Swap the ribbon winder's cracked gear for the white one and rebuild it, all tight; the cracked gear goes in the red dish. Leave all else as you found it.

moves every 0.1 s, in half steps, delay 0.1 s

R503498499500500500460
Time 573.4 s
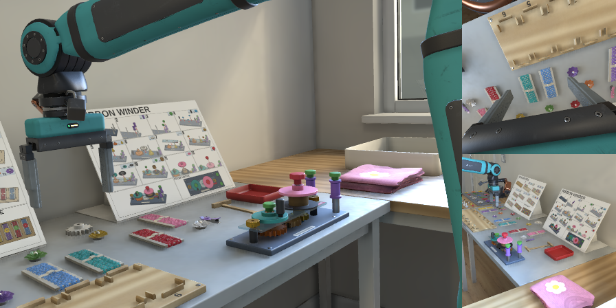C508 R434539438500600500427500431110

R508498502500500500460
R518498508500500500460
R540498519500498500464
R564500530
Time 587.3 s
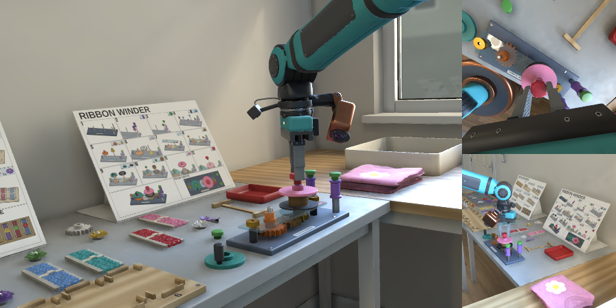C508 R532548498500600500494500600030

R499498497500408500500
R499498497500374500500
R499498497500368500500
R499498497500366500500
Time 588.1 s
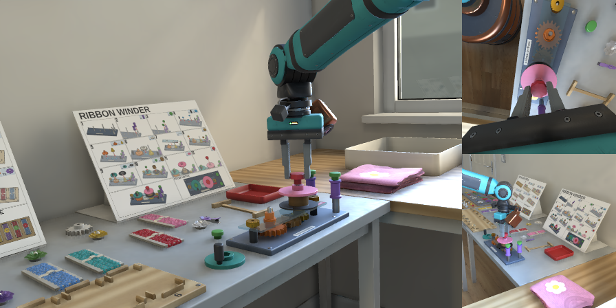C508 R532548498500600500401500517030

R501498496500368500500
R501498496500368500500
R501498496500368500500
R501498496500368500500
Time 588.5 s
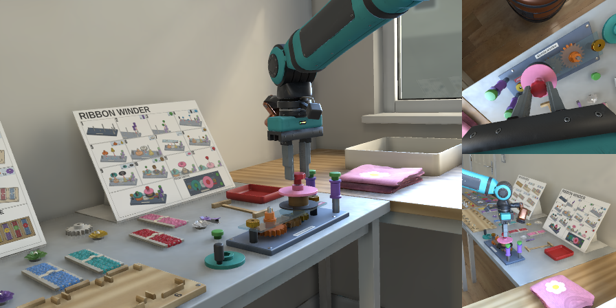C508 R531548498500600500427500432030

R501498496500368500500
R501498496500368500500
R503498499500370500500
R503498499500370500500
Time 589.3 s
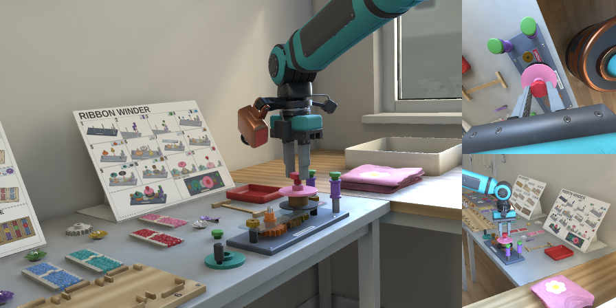C508 R532548498500600500572500431030

R503498499500374500500
R503498499500402500500
R502498501500434500500
R500498500500468500500
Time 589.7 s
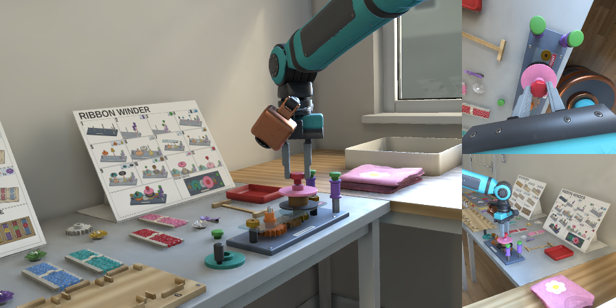C508 R532548498500600500599500488030

R500498500500486500513
hold
hold
hold
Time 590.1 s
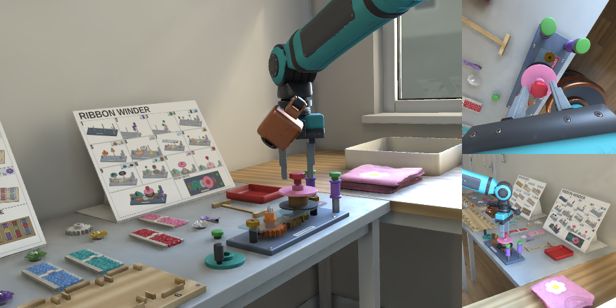C508 R532548498500600500600500495043

R501496496500508500500
R501498496500546500500
R501498498500590500500
R501498498500620500500
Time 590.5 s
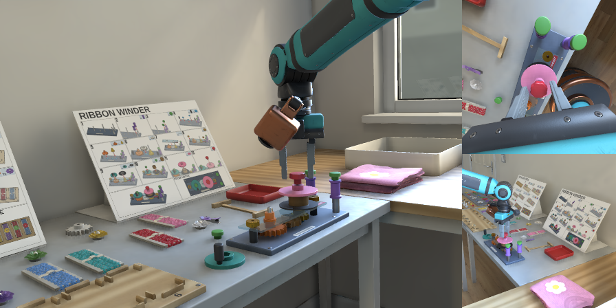C508 R532548498500600500596500471043

R501498498500630500500
R501496498500630500500
R501496498500632500500
R501498498500632500500
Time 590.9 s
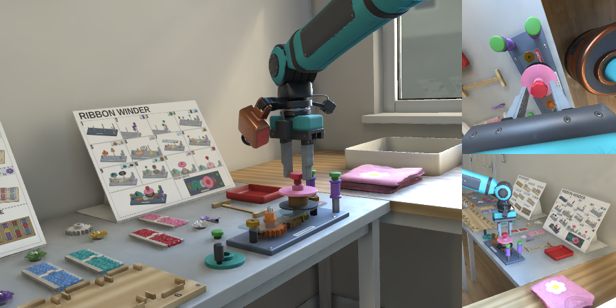C508 R532548498500600499545500411043

R501498498501632498500
R501498498501632498500
R499496497503630499500
R499498496502630501500
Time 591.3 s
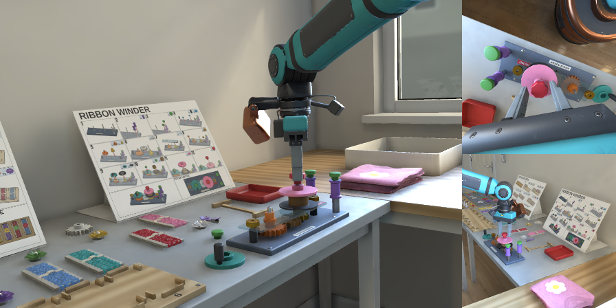C508 R532548498500600499466500406043

R499498496502630501500
R501498498500632500500
R501498498500632500500
R501498498500632500500
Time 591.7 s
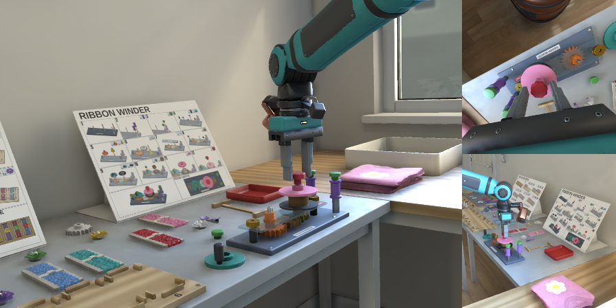C508 R532548498500600500408500460043

R501496498500632500500
R501496498500632500500
R501498498501632498500
R499498497501630498500
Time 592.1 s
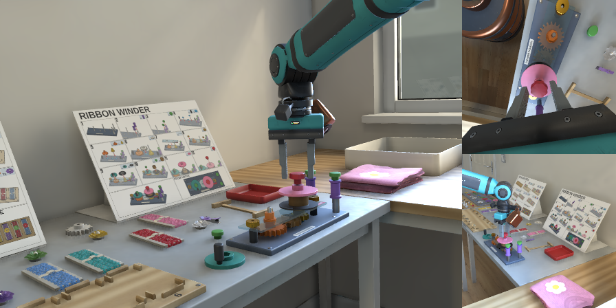C508 R532548498499600500405499530043

R499498497500630500500
R499498497500630500500
R501498498500632500500
R501498498498632499500
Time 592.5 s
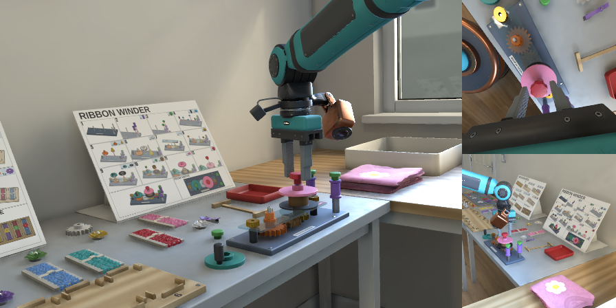C508 R532548498500600500456500590043

R501496498500632500500
R501496498500632500500
R501496498500630500500
R501498498500614500500
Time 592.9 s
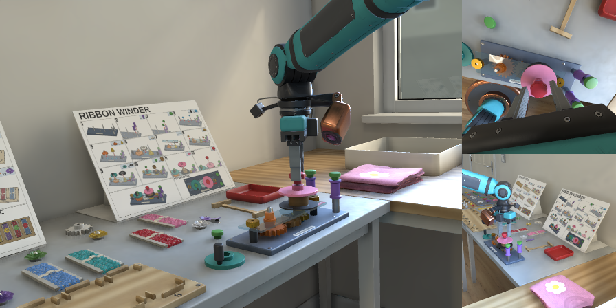C508 R532548498500600500535500593043

R501498498500586500500
R501498498500552500500
R501498498499524502460
R501498498499508502460
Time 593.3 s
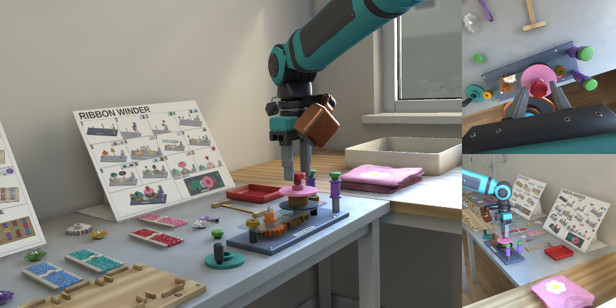C508 R532548498500600500576500565043

R501498498500500500467
R501498498
hold
hold
R501498498500456500500
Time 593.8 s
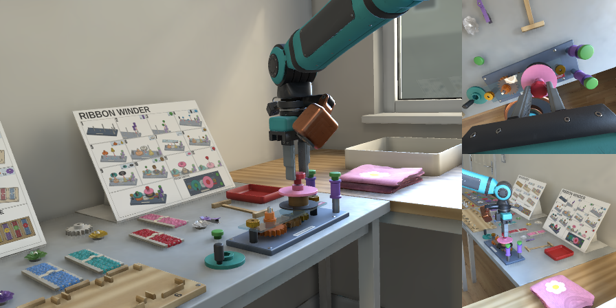C508 R532548498500600500577500564030

R501498498500410500500
R501498498500376500500
R501498498500370500500
R501498498500368500500
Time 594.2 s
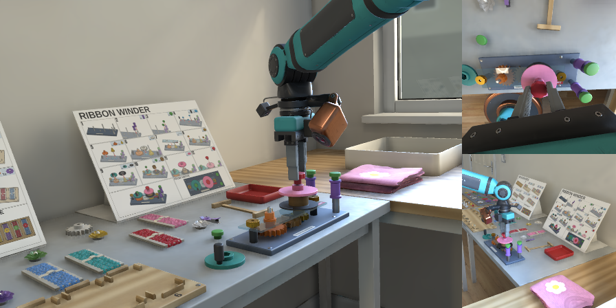C508 R532548498500600500533500594030

R501498498500368500500
R501498498500368500500
R501498498500370500500
R501498498500370500500
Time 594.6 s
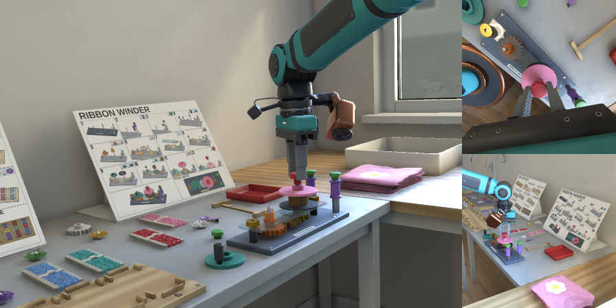C508 R532548498500600500454500589030

R501498498500368500500
R501498498502368501500
R501498498502368501500
R501498498502368501500
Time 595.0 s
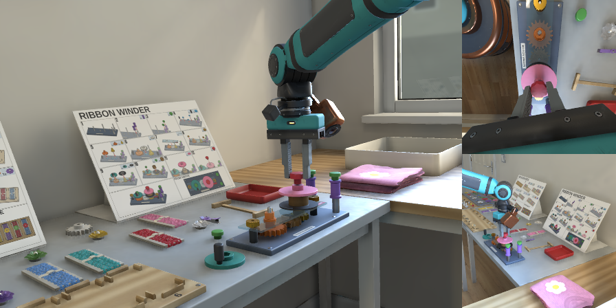C508 R532548498500600500404500528030

R501498498500368500500
R501498498500368500500
R501498498500370500500
R501498498499370502500
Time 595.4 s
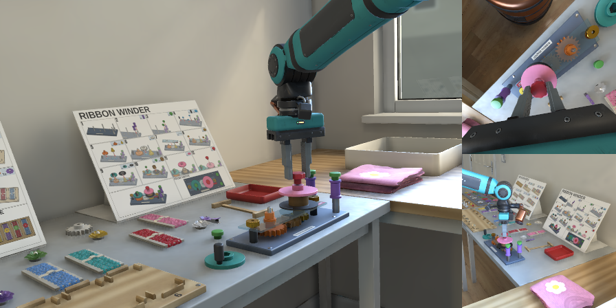C508 R532548498500600500414500449030

R501498498499368502500
R501498498499368502500
R501498498500368500500
R501498498500368500500
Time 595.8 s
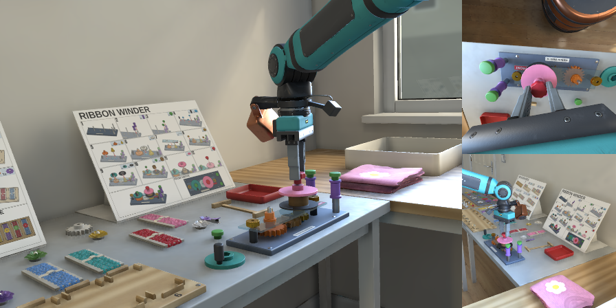C508 R532548498500600500468500405030

R501498498500368500500
R501498498499368502500
R501498498500370500500
R501498498500370500500
